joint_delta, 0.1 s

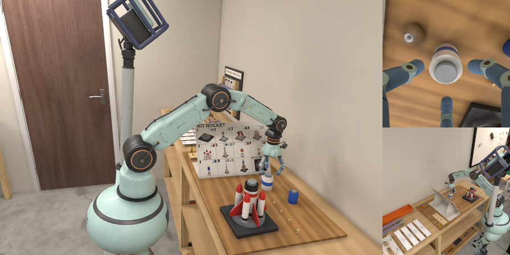R joints -7 46 69 -1 60 110, 618 71 974, 0 0 -100, -22 -98 0, 66, tips 0 -41 146, 35 20 147, -35 21 147. Torso joints 310. Base. Camera -32 -922 1595, 23 91 -34, 97 -23 2

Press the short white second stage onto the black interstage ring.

R501516508500475500501t500500500i500500500m500500500 B500500500
